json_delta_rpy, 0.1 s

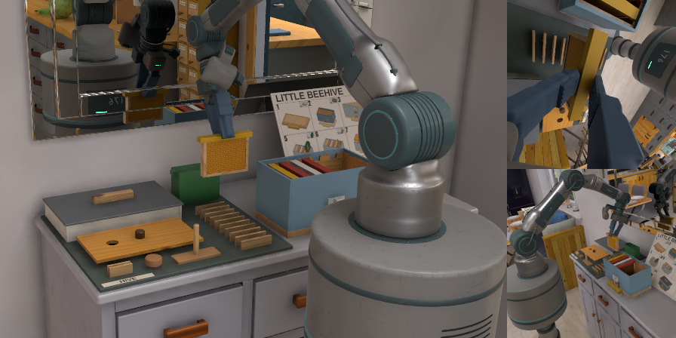R 585 51 234, -45 0 -89, -89 2 45, 19. Base. Camera -911 869 748, 81 -48 -33, -50 -86 3

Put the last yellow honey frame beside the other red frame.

{"arm": {"position": {"x": -3.1, "y": -11.6, "z": 9.8}, "rotation": {"roll": -0.1, "pitch": 0.0, "yaw": -3.7}, "grip": 0.11}}
